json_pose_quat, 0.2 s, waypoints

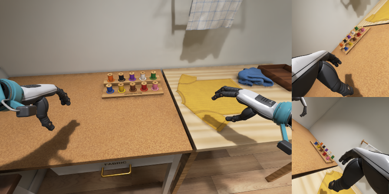R 525 -272 937, 49 33 -81, 67 46 59, 70, tips 15 5 124, 21 89 126, 4 90 125. L 475 271 963, 9 0 -100, -100 3 -9, 80, tips 15 1 125, 21 -94 126, 4 -94 125. Base. Head 0 40. Camera 202 0 1259, 76 0 -64, 0 -100 0
{"right": {"position": [0.525, -0.272, 0.937], "rotation": [0.146, 0.445, 0.841, 0.271], "gripper": 0.070, "thumb": [0.015, 0.005, 0.124], "index": [0.021, 0.089, 0.126], "middle": [0.004, 0.090, 0.125]}, "left": {"position": [0.475, 0.271, 0.963], "rotation": [0.031, -0.697, 0.715, -0.031], "gripper": 0.080, "thumb": [0.015, 0.001, 0.125], "index": [0.021, -0.094, 0.126], "middle": [0.004, -0.094, 0.125]}, "base": [0.000, 0.000, 0.000], "head": [0.000, 0.700]}

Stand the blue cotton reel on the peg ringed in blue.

{"right": {"thumb": [0.015, 0.004, 0.124], "index": [0.021, 0.090, 0.125], "middle": [0.004, 0.090, 0.126]}, "left": {"position": [0.474, 0.271, 0.962], "rotation": [0.029, -0.697, 0.716, -0.029]}, "base": [-0.060, 0.000, 0.001]}
